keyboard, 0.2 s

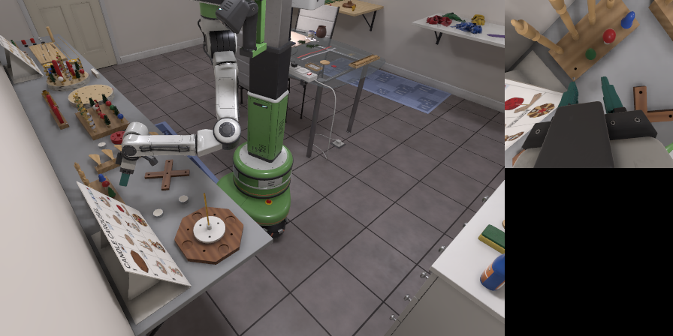R -509 831 885, -41 91 -7, -16 0 99, 46. Base. Camera 1718, 0 66 75, 100 -1 0

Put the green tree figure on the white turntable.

> a30 f7 w4
